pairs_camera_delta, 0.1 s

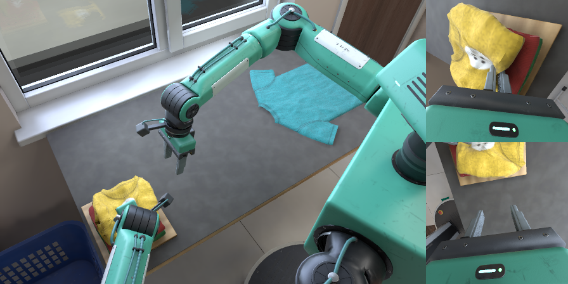R -108 55 943, -16 71 69, -56 -64 53, 55. L -219 223 926, -29 23 93, 47 88 -7, 6. Base. Camera 921, 2 -64 -77

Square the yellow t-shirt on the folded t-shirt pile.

R: position x=+0 y=+0 z=+0 | L: position x=-1 y=-1 z=+0 rotation rx=+2.6 ry=-1.5 rz=+1.3 grip=-2 | base forward=+0 left=+0 turn_left=+0.0
